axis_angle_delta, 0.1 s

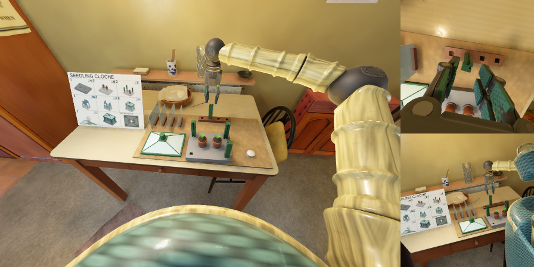R 781 4 928, 0 0 -100, -13 -99 0, 38. Camera 130 7 1320, 69 6 -72, 9 -100 0

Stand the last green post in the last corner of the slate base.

position: 0.1 0.1 -0.8; rotation: 0.16 -0.99 -0.03 0.4
